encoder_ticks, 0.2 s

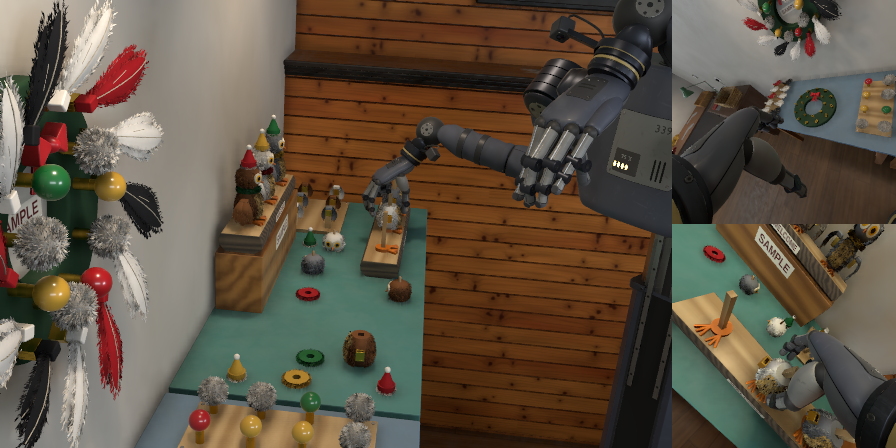R joints -43 20 80 91 68 -71 -40, 57 -686 85, -4 1 -100, 86 -50 -5, 65, tips 15 5 125, 24 85 126, 6 85 125, -10 41 60, -22 40 54. L joints 103 37 -70 102 72 -98 60, 554 134 482, 0 0 -100, -100 0 0, 96, tips 15 12 123, 21 -106 124, 4 -106 125, -13 -107 122, -28 -104 102. Torso joints 786. Base. Camera 1332 672 775, -59 -72 -37, -79 62 5
1556,2278,2961,3087,2817,1238,1592,65,15,5,125,24,85,126,6,85,125,-10,41,60,-22,40,54,3221,2465,1248,3204,2869,931,2735,96,15,12,123,21,-106,124,4,-106,125,-13,-107,122,-28,-104,102,786,0,0,2048

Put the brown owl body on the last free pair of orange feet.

1539,2287,2981,3112,2829,1214,1615,68,15,5,125,24,88,126,6,88,125,-10,41,63,-21,40,57,3220,2466,1248,3204,2869,931,2735,96,15,12,123,21,-106,124,4,-106,125,-13,-107,122,-28,-104,102,786,0,0,2048
